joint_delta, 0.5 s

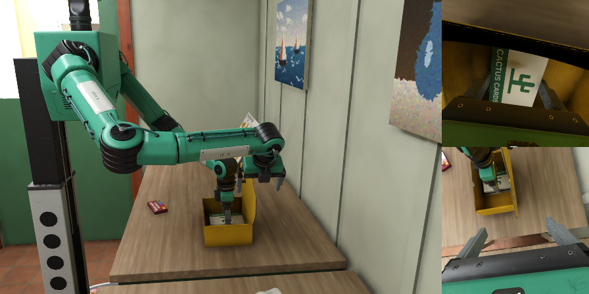R joints 45 50 -44 75 91 -84 -78, 636 -370 257, -1 50 -86, 100 1 -1, 110. L joints 39 -14 -58 44 26 -78 50, 561 -136 36, 0 0 -100, 0 -100 0, 88. Torso joints 870. Base. Camera 434 -1350 668, 9 96 -27, 100 -9 -1

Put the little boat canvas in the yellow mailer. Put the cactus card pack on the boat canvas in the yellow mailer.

R500499500499499501501500 L500501501501500499499495 B500500500
